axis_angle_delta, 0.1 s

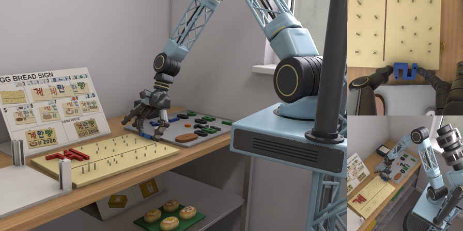R 639 -1 39, 5 33 -94, 99 -15 0, 62, tips 0 -43 176, 30 124 157, 0 42 178, -30 124 157. Camera -266 1140 490, 55 -80 -25, -82 -58 3

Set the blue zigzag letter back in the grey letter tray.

position: 0.0 0.1 -0.1; rotation: -0.06 0.94 0.34 0.2; gripper: 5.4; thumb: 0.0 0.3 0.0; index: 0.0 0.0 0.0; middle: 0.0 -0.2 0.0; ring: 0.0 0.0 0.0
